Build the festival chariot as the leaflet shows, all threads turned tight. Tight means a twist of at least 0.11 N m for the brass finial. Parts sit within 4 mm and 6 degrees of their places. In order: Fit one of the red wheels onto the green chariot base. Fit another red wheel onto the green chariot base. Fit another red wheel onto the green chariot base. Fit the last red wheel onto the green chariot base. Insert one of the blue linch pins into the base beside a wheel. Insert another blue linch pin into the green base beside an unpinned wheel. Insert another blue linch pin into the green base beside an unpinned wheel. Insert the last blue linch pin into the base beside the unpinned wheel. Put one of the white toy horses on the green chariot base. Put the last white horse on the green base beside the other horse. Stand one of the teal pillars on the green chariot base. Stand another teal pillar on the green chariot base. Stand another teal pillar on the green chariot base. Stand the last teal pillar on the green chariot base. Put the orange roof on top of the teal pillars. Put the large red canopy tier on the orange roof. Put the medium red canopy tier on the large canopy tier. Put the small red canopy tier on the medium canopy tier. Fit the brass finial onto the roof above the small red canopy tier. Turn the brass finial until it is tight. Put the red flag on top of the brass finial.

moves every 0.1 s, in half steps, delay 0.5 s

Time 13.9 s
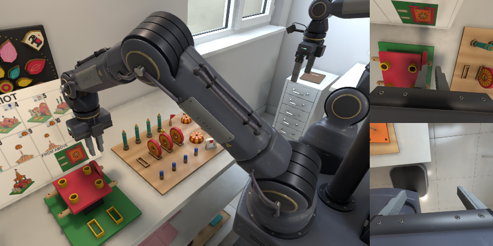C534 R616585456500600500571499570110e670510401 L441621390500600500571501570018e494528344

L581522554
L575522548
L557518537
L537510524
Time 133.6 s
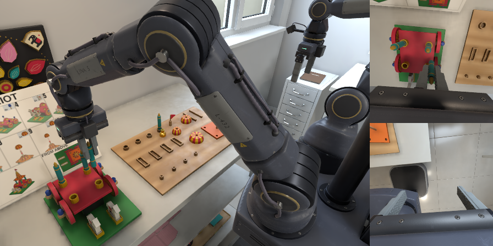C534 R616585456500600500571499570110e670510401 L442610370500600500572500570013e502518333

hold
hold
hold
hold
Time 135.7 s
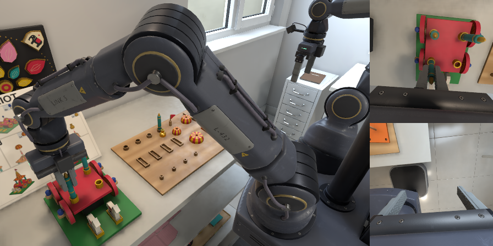C534 R616585456500600500571499570110e670510401 L434618352500600500572500570013e498522327

hold
hold
L502500499500500500510
L502498499500500500509
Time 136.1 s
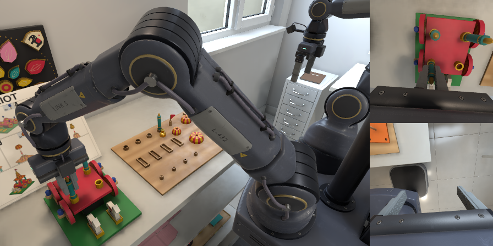C534 R616585456500600500571499570110e670510401 L434622352500600500571500570013e497524327

hold
hold
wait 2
L500496500
L500476500
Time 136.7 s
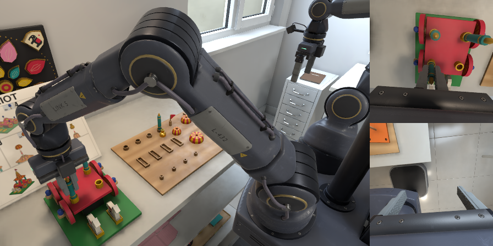C534 R616585456500600500571499570110e670510401 L434622352500600500571500570013e497524327

L502454500500500500510
L502432500
L505426505
L519440532
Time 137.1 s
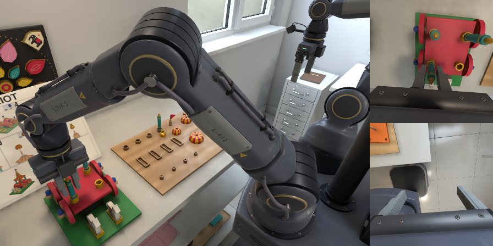C534 R616585456500600500571499570110e670510401 L434622352500600500571500570022e497524327

L536462563
L544482586
L548496595
L550508595
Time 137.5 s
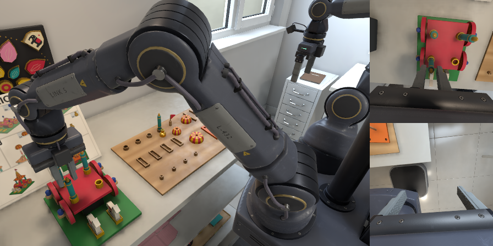C534 R616585456500600500571499570110e670510401 L434611352500600500571500570022e500521327

L552510598
L550512595
L551514600
L550514597
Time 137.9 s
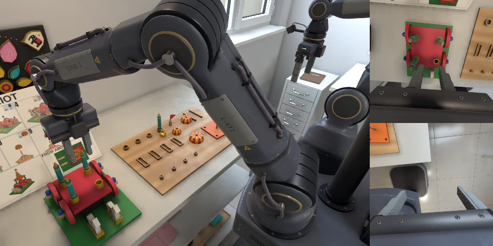C534 R616585456500600500571499570110e670510401 L441604367500600500571500570032e504517330

L550516597
L548516595
L550518595
L550518595
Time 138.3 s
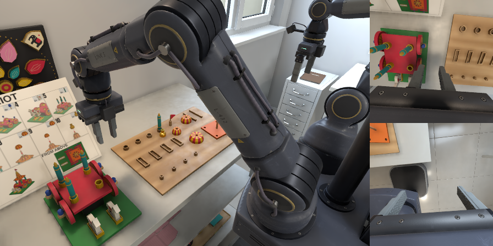C534 R616585456500600500571499570110e670510401 L452607389500600499571500570032e504517338

L550520595
L548520595
L550522597
L550524595
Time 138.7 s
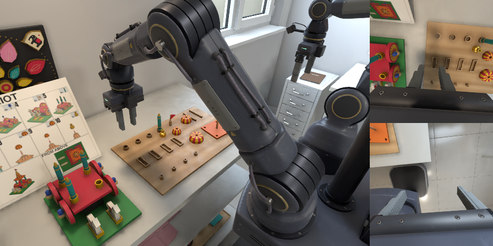C534 R616585456500600501571499570110e670511401 L463610410500600499571500570032e504520350

L546522588
L535516567
L522510543
L512504519
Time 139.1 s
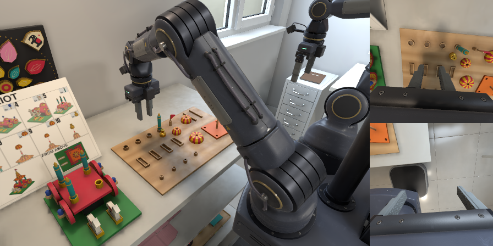C534 R616585457500600500571499570110e670511401 L473615431500600499571500570032e505525365

hold
hold
hold
hold
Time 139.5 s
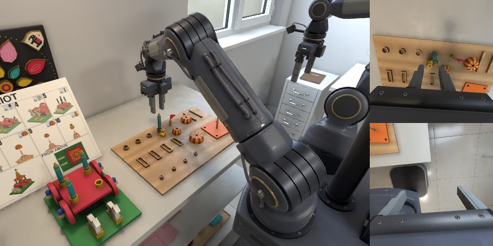C534 R616586457500600500571499570110e670511401 L482620448500600499571501570032e508533379

hold
L499500496
hold
hold
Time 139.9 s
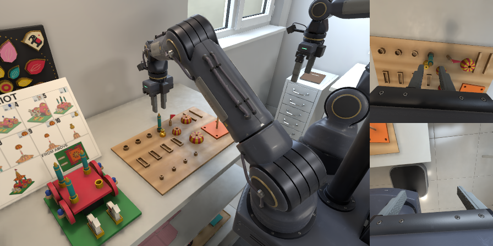C534 R616585457500600500571500570110e670511401 L483620450500600500571500570032e509535381

L499498498
hold
L500500498
L500510498
L500522498
L500536498
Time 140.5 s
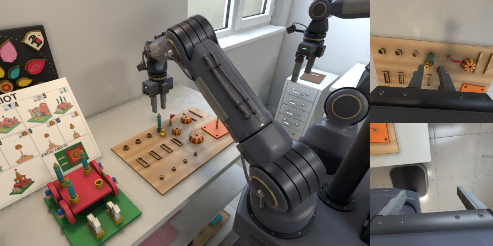C534 R616585457500600500571500570110e670511401 L483620450500600500571500570032e509534381

L500544500
L500546500502500500500
L500544498
L499532498
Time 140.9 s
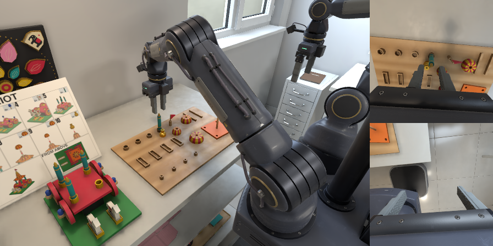C534 R616585457500600500571500570110e670511401 L483622450500600500571500570032e508535381

L499522498
L499510498
hold
L500498498
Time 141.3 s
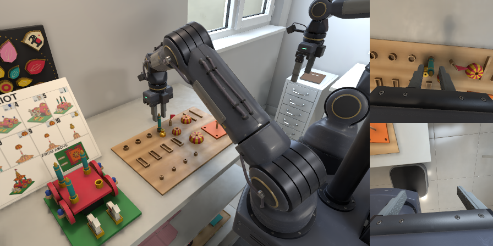C534 R616585457500600500571500570110e670511401 L483632450500600500571500570032e507539384

L500498498500500500468
hold
hold
hold
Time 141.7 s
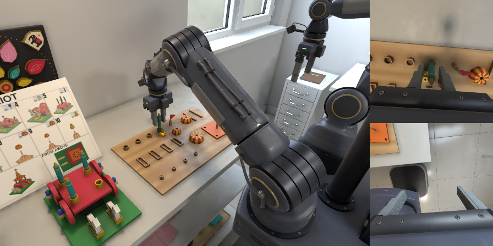C534 R616585457500600500571500570110e670511401 L482636450500600500571500570032e506541385

hold
hold
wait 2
L500480498
L498460493
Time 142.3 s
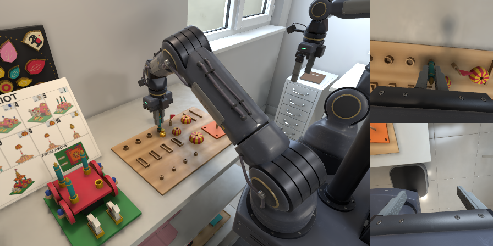C534 R616585457500600500571500570110e670511401 L482636450500600500571500570013e506541385

L490446473
L483444452
L474444433e487456439
L469446420
L464454413
L464462413
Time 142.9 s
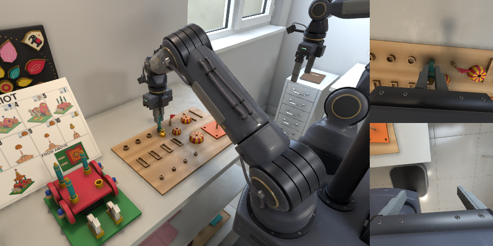C534 R616585457500600500571500570110e670511401 L482632450500600500571500570013e507539383

L463468408
L463474408
L462480406
L462484406
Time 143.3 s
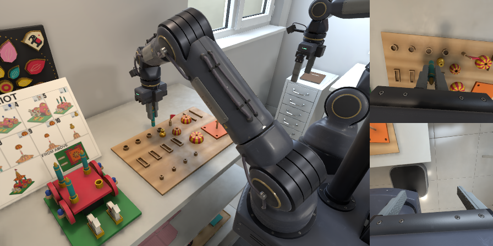C534 R616585457500600500571500570110e670510401 L477620437500600500572500570013e505529371

L461488408
L460490405
L462494404
L462496404
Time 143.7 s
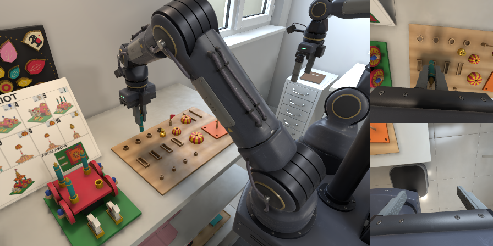C534 R616585457500600500571500570110e670510401 L469613417500600500571500570013e504521356

L461496403
L461498408
L463508408
L467516417
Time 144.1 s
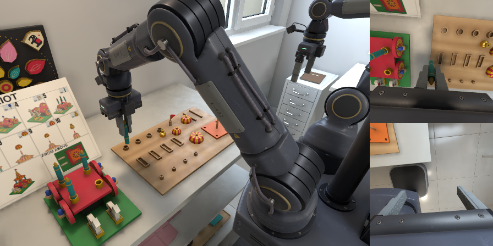C534 R616585456500600500571500570110e670510401 L460611397500600500572500570013e505517343

L480524448
L493528480
L501520496
hold
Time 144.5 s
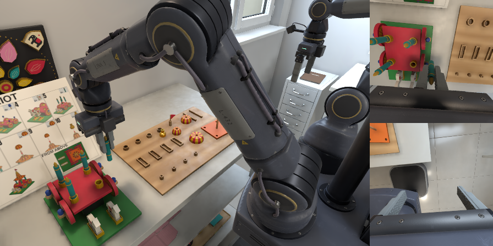C534 R616585456500600500571500570110e670510401 L451610376500600500571500570013e506516333

hold
hold
hold
hold
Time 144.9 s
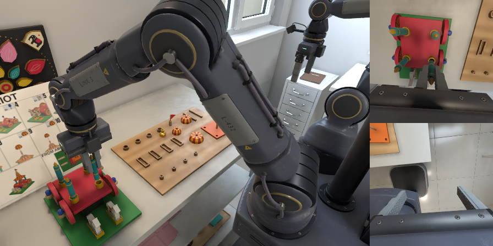C534 R616585456500600500571499570110e670510401 L446615365500600500572500570013e504517330

L502498500
L504498501
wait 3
L502504499
L502508499
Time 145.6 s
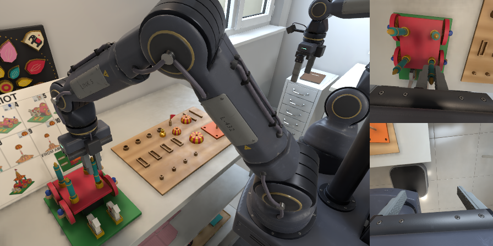C534 R616585456500600500571499570110e670510401 L446616365500600500571500570013e504517330

L502512499
L500512498
L500512498
L502514499
L502514499
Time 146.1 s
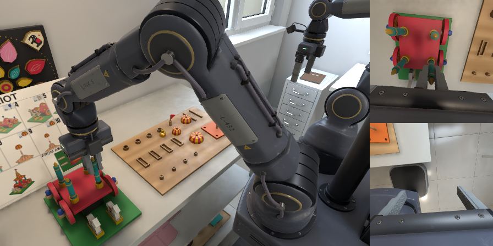C534 R616585456500600500571499570110e670510401 L447617365500600500571500570013e504517330

L502512499
L500506498500502500500
hold
hold
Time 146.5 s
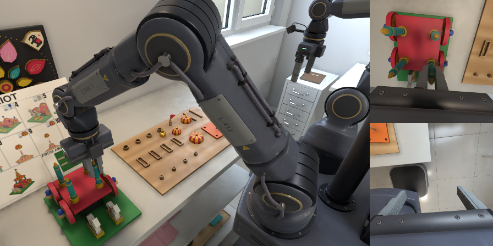C534 R616585456500600500571499570110e670510401 L447620365500600500571500570013e503518330

hold
L502502500500500500510
L502502500500500500509
hold
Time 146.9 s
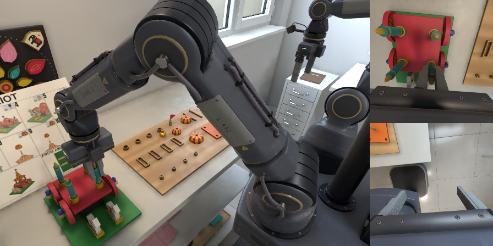C534 R616585456500600500571499570110e670510401 L447622365500600500572500569013e502519331

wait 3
L502486499
L502464499
L500442498500500500504
L500428498
L514430512
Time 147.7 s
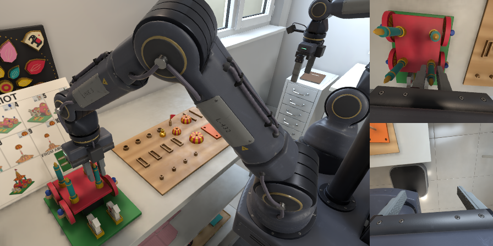C534 R616585456500600500571499570110e670510401 L447622365500600500572500569022e501519331

L539448533500504500500
L559468552
L574486566500504500500
L581498572
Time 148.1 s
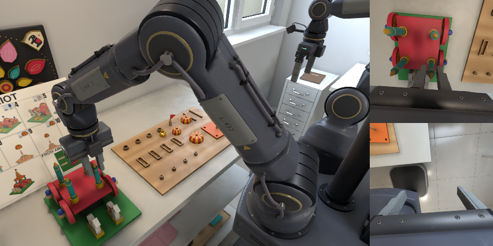C534 R616585456500600500571499570110e670510401 L447616365500600500572500569022e504517330

L583506573500504500500
L582508574
L581508572
L581510572500502500500
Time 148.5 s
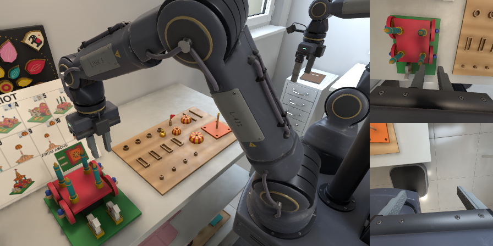C534 R616585456500600500571499570110e670510401 L454604371500600500573500568026e510513329

L581512572
L581512572502502499500
L581512570e498508541
L581512572500502500500
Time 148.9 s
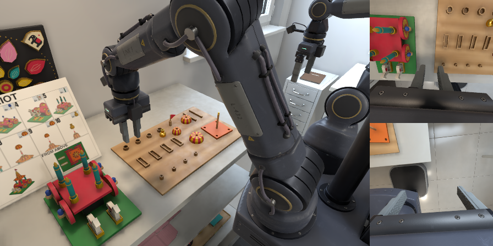C534 R616585456500600500571499570110e670510401 L471605387500600500575500566026e514511332

L579514572500502500500
L579514572
L579516570502502500500
L581516570
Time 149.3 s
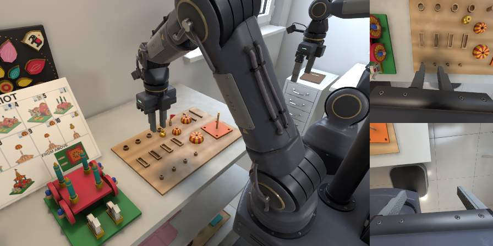C534 R616585457500600500571499570110e670510401 L488608403500600500576500565026e515510340

L579516572500502498500
L579518572500502498500
L579518570
L579518570502502500500
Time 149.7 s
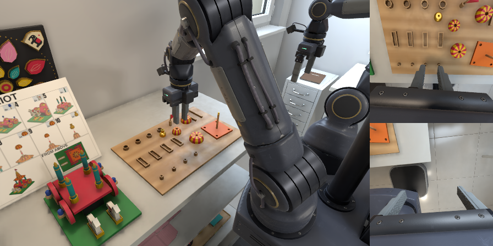C534 R616585457500600500571499570110e670510401 L506611419500600500576500565026e516513352

L579518570
L564516556502502500500
L549512541
L527506523
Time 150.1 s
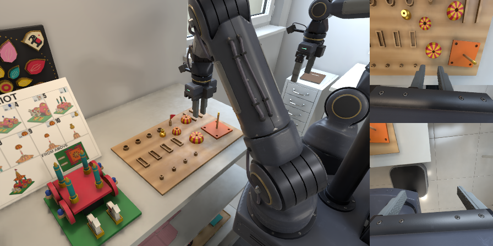C534 R616585457500600500571499570110e670510401 L523615435500600500577500563026e520517368

hold
hold
L499498498
hold
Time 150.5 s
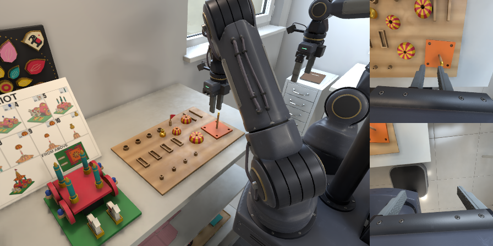C534 R616586457500600500571499570110e670510401 L540619450500600500578500562026e528522382

L500506498
L499520498
L499534498
L499546498
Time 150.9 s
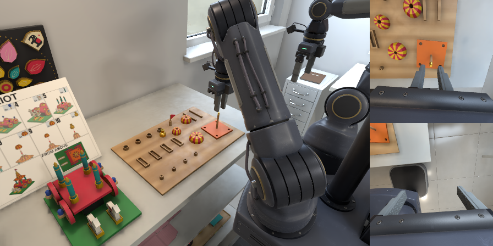C534 R616585457500600500571500570110e670510401 L543620453500600500578500562026e530524385

L499552498
L499552498500500500500e490526522
L500544498
L500534498
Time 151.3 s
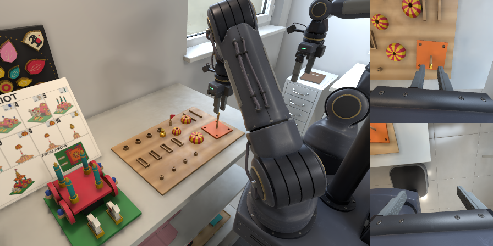C534 R616586457500600500571500570110e670510401 L543623453500600500578500562026e530525386

L499518498
L499508498
hold
hold
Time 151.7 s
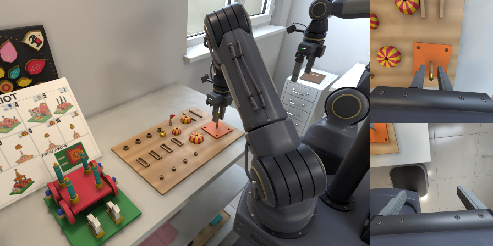C534 R616585457500600500571500570110e670510401 L543635453500600500578500562026e529529390

L500498498500500500474
hold
hold
hold
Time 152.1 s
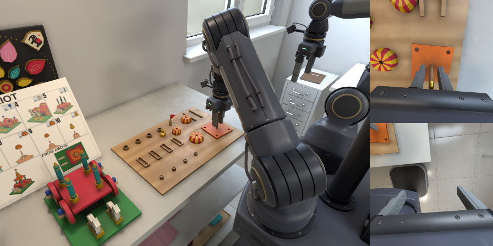C534 R616585457500600500571500570110e670510401 L543639453500600500578500562026e529532393

hold
hold
hold
hold
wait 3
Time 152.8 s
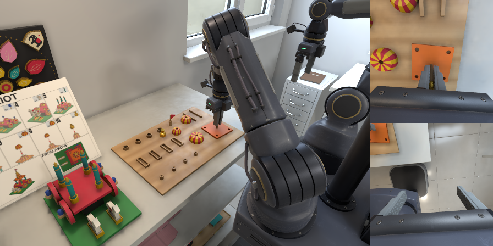C534 R616585457500600500571500570110e670510401 L543639453500600500578500562007e529532393

hold
L499498496
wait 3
L499478496
L494454492
L480432482
L463424468500498500500
L447426456500496500500
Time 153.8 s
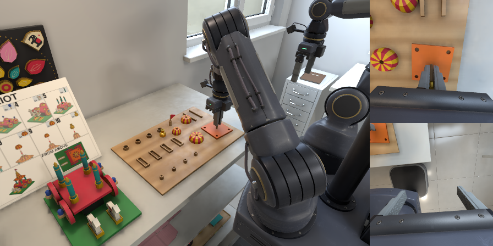C534 R616585457500600500571500570110e670510401 L543639453500600500578500562007e529532392

L438438445
L429448439498498500500
L425456438498498500500
L423464437500498500500
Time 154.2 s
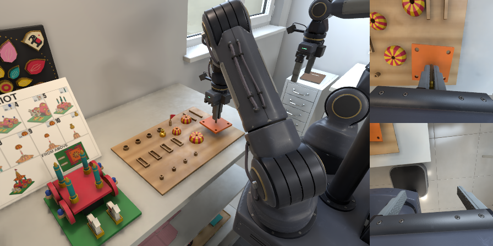C534 R616586457500600500571500570110e670510401 L539628451500600500578500562007e528527388

L424468435500498500500
L422470433
L422472435
L420476434500498500500
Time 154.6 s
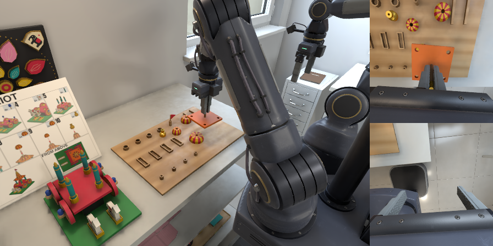C534 R616585457500600500571500570110e670510401 L525615439500600500577500564007e522518373

L420478432
L422478433
L420478432
L420480434500498502500
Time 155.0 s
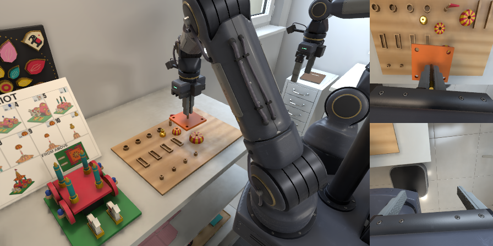C534 R616585457500600500571500570110e670510401 L508608425501600500576499565007e517514358

L420482434
L418482432500498500500
L418484432
L422484433
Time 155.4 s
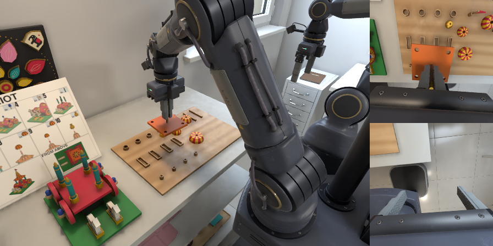C534 R616585457500600500571500570110e670510401 L491604411501600500576499565007e514511346

L422484433500498502500
L420486432
L422488435
L418488432498498500500
